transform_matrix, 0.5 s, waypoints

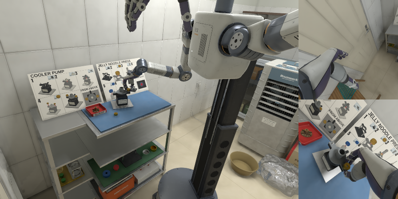R 409 -403 138, -1 -1 -100, 65 -76 0, 23, tips 11 28 124, 23 66 125, 6 66 124, -10 42 56, -22 41 51. L 442 400 646, 0 0 -100, -100 0 0, 96, tips 15 12 123, 21 -106 124, 4 -106 125, -13 -107 122, -28 -104 102. Camera 548 763 676, -22 -86 -47, -97 22 6
right matrix: 0.763 0.646 -0.007 0.409 0.646 -0.764 -0.006 -0.403 -0.009 0.000 -1.000 0.138; gripper: 0.023; thumb: 0.011 0.028 0.124; index: 0.023 0.066 0.125; middle: 0.006 0.066 0.124; ring: -0.010 0.042 0.056; little: -0.022 0.041 0.051
left matrix: 0.000 -1.000 0.000 0.442 -1.000 0.000 -0.001 0.400 0.001 0.000 -1.000 0.646; gripper: 0.096; thumb: 0.015 0.012 0.123; index: 0.021 -0.106 0.124; middle: 0.004 -0.106 0.125; ring: -0.013 -0.107 0.122; little: -0.028 -0.104 0.102

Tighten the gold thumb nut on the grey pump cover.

right matrix: 0.753 0.658 0.001 0.409 0.658 -0.753 -0.002 -0.403 -0.001 0.002 -1.000 0.137; gripper: 0.004; thumb: 0.017 0.045 0.119; index: 0.022 0.059 0.123; middle: 0.006 0.059 0.122; ring: -0.010 0.040 0.063; little: -0.021 0.040 0.058
left matrix: 0.016 -1.000 0.000 0.442 -1.000 -0.016 0.000 0.400 0.000 0.000 -1.000 0.646
